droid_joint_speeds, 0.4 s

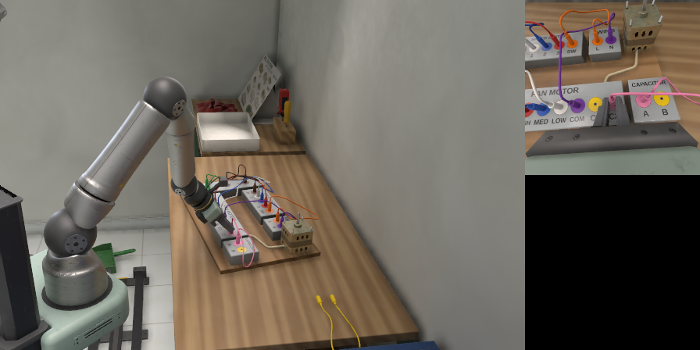R joints 22 35 30 128 63 -38 -41, 552 -45 935, 55 -32 -77, -51 -86 -1, 11. Torso joints 578. Base. Camera -536 -977 1805, 72 54 -43, 62 -79 5

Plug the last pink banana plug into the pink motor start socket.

[0.00, 0.01, 0.00, -0.01, -0.01, 0.00, 0.00, 0.79, 0.001, 0.000, 0.000, 0.000]
